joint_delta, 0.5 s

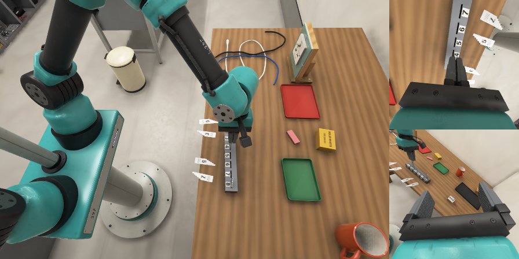R joints 27 -8 137 99 44 1, 410 -296 331, 87 44 -23, 49 -67 56, 94. L joints -16 42 102 -8 37 113, 616 83 106, 0 -26 -97, -100 -1 0, 1. Camera 553 -189 659, -10 47 -88, 100 6 -7

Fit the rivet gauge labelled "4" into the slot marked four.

L501511504491485502499
